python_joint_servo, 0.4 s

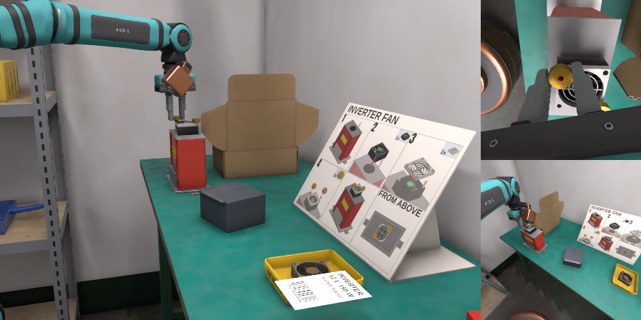R joints -3 3 92 0 85 108, 691 34 205, 0 0 -100, 97 -26 0, 24. Camera -136 -1016 411, 70 67 -25, 69 -72 0
arm.servo_j([-0.054, 0.054, 1.599, 0.000, 1.484, 1.886])
arm.gripper.move(0.024)

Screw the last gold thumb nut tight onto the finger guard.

arm.servo_j([-0.054, 0.056, 1.599, 0.000, 1.486, 2.852])
arm.gripper.move(0.019)
